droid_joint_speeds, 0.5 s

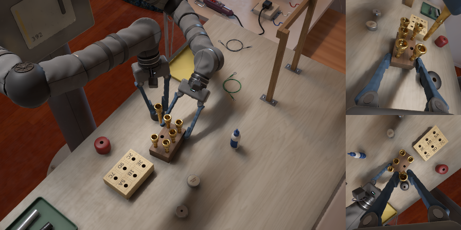R joints 102 0 -102 96 -124 102 -89, 468 86 173, 23 -11 -97, -45 -89 0, 21. L joints 18 43 -29 102 -109 73 -70, 490 132 30, 15 -81 -57, -95 -27 13, 73. Camera 1047 -379 1161, -43 39 -81, 71 70 -4

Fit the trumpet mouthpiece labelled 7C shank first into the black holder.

[-0.12, -0.24, -0.02, 0.12, -0.11, -0.06, 0.10, 1.00, 0.00, 0.00, 0.00, 0.00, 0.00, 0.00, 0.00, 0.49]
